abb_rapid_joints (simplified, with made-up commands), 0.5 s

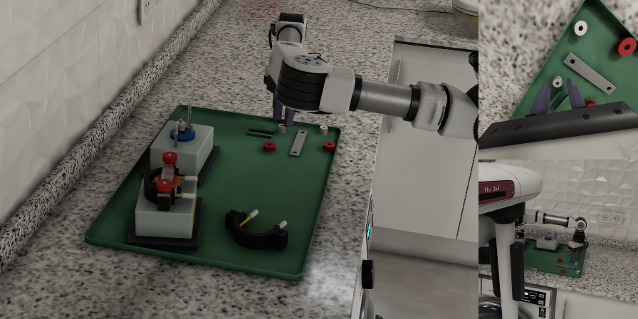R joints -24 97 93 100 83 86 50, 705 -223 940, 0 0 -100, -82 58 0, 33. Torso joints 664. Base. Camera 255 1425 1762, 28 -83 -48, -94 -34 5
MoveAbsJ [-24.3,97.2,93.2,100.2,83.4,85.8,49.8], v10, fine, tool0;
g_MoveTo 32.8;
Set_torso [663.6];
Set_base [0.0,0.0,0.0];

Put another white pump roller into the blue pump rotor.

MoveAbsJ [-24.0,96.2,94.2,99.9,84.5,84.8,49.7], v10, fine, tool0;
